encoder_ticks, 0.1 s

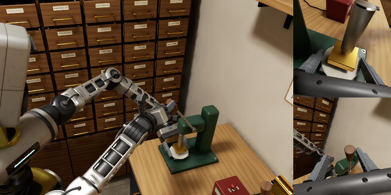R joints 90 -23 -76 58 -80 22 -53, 387 395 367, 4 99 -16, 82 6 57, 67. L joints 54 88 -92 74 4 43 -113, 438 510 49, 71 -48 -50, -56 -83 0, 88. Torso joints 488. Camera 642 -303 938, -34 73 -59, 90 44 3
3069,1781,1184,2714,1134,2303,1447,67,2658,3051,1005,2887,2089,2543,762,88,488

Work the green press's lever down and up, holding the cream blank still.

3071,1790,1180,2726,1131,2300,1457,66,2658,3051,1005,2887,2089,2543,762,86,488
